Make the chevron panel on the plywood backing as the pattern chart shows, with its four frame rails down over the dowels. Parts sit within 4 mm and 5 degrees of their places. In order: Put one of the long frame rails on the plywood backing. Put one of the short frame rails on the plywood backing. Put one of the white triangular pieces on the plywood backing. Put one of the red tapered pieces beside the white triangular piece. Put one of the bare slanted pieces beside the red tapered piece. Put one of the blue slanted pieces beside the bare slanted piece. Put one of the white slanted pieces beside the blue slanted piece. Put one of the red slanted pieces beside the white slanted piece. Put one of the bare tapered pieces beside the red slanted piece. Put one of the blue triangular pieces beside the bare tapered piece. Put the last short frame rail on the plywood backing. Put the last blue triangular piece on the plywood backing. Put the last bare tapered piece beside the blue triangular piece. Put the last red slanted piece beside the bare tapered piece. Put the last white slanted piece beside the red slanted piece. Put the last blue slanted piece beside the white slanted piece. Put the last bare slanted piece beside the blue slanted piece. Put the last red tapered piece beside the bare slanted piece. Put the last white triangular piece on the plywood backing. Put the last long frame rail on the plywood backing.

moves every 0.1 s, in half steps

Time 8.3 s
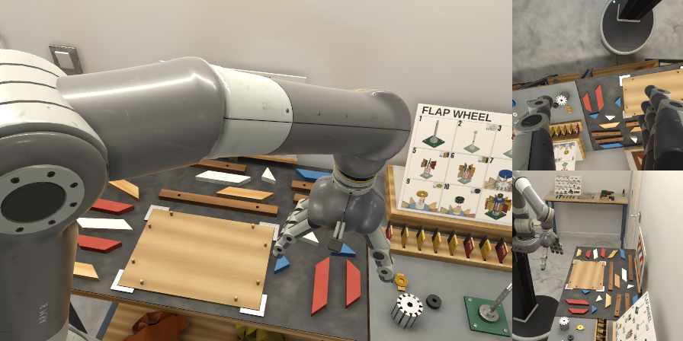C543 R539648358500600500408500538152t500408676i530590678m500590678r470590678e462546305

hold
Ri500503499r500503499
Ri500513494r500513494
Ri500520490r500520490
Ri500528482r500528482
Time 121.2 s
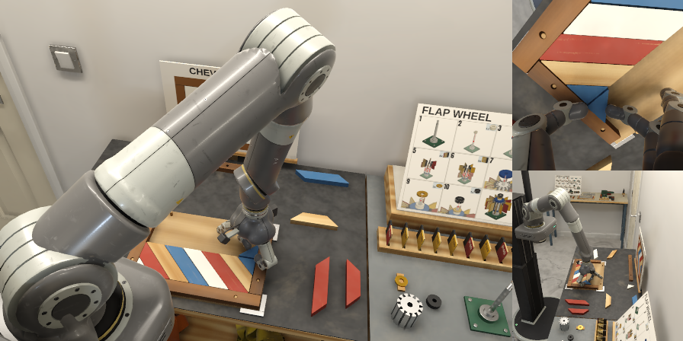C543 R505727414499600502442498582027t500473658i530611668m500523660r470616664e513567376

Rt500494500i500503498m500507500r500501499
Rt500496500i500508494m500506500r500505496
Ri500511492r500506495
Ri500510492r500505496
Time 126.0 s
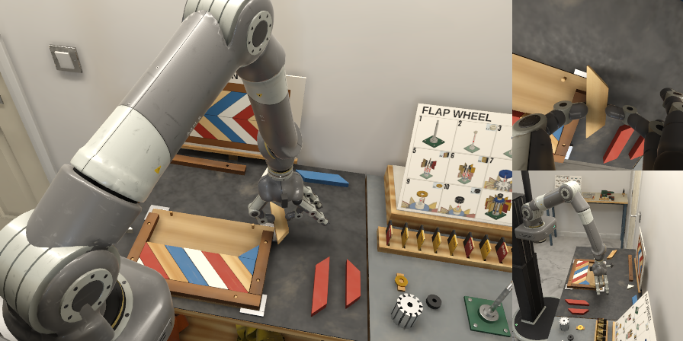C543 R522716433507600501600493504027t500472658i530610667m500522660r470614666e492561392

R440502468500590500500
R438502466498590500500
R436506467498586500500
R440510470498574498500
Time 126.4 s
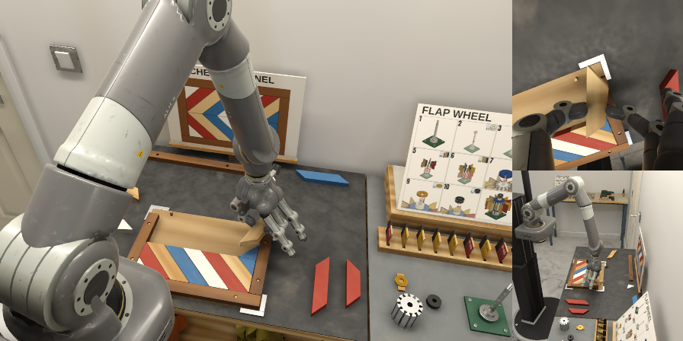C543 R510717427506600496583493445027t500472658i530610667m500522660r470614666e478558398

R449514474498556498500
R468518482500532500500
R484520491500514500500
R493516495
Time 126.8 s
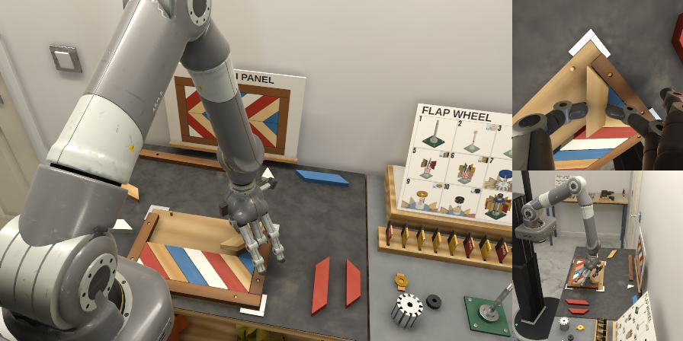C543 R500721422505600494557492418027t500472658i530610667m500522660r470614666e472559402

R498508500
R500502500
hold
hold
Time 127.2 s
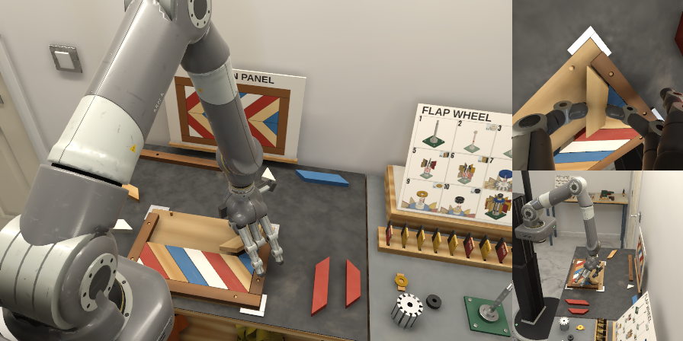C543 R500722421505600494557492418027t500472658i530610667m500522660r470614666e472560402

hold
R500510498500500502500
R499520496
R502522498
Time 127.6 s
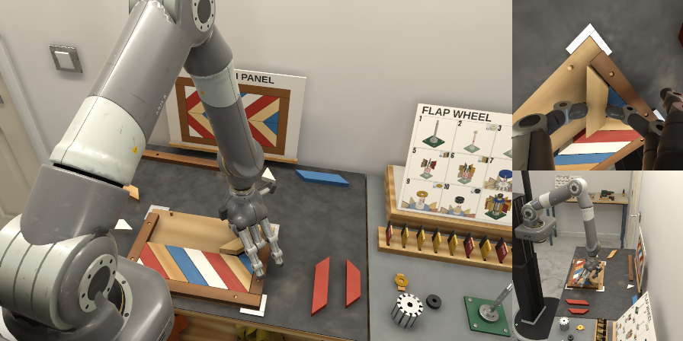C543 R500724421504600494557492418027t500472658i530610667m500522660r470614666e473562403

R500518500
R500514500
R502510498
R503506495
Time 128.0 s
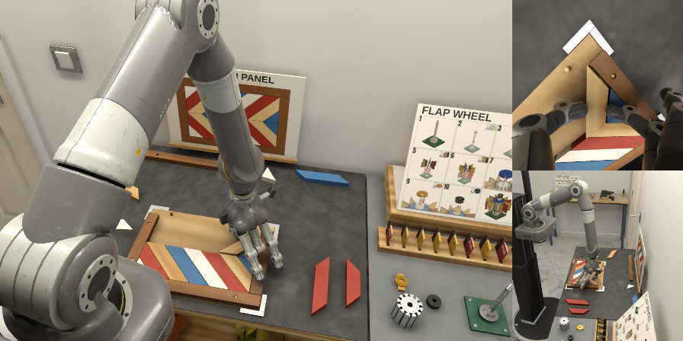C543 R500728421504600494557492418027t500472658i530610667m500522660r470614666e475565404

hold
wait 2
Rt500501499m500498499
Rt500499500m500499500
R502498498t500498500m500502500
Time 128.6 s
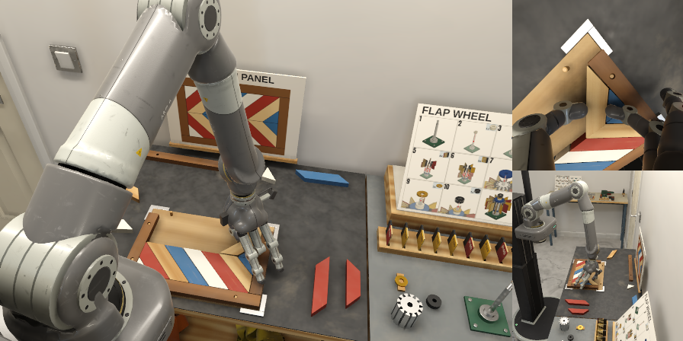C543 R500728420504600494557493418027t500472658i530610667m500522660r470614666e475565404

Rt500497500m500503500
R500500500t500494500i500503498m500508500r500502498
Rt500496500i500508494r500506495
Ri500509494r500508493
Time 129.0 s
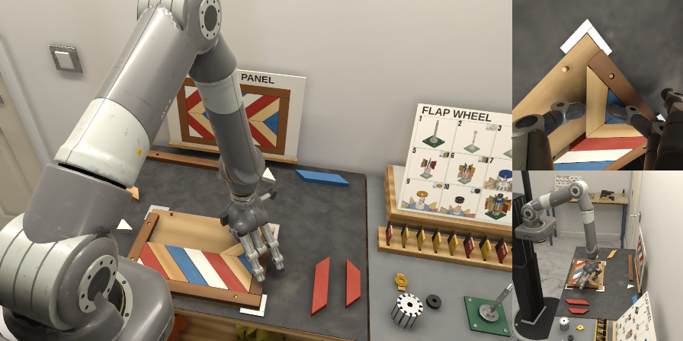C543 R500728420504600494557493418037t500468658i530613666m500528660r470615665e475565404

Ri500508495r500508493
Ri500506496r500506495
Ri500505496
R503486497t500501500
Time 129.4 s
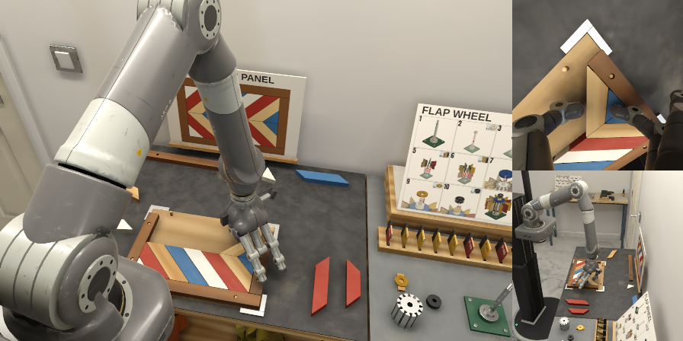C543 R500728420504600494557492418040t500467658i530622659m500530660r470624657e475565404

R511464494500498500500
R537456480500486500500e527462465
R574464462500470500500i500501499
R599478448500456502500
